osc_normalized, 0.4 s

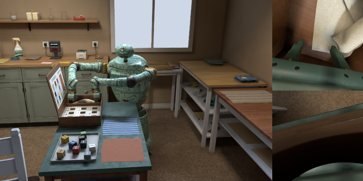R 656 -259 27, 6 -10 -99, -87 -49 -1, 3. L 531 -91 21, 0 0 -100, -77 -63 0, 69. Base. Camera 2140 1004 834, -86 -39 -33, -42 91 1

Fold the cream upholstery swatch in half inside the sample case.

[0.000, 0.000, 0.000, 0.000, 0.000, 0.000, 0.96, -0.003, 0.002, 0.059, 0.009, 0.001, -0.002, -0.21, 0.000, 0.000, 0.000]
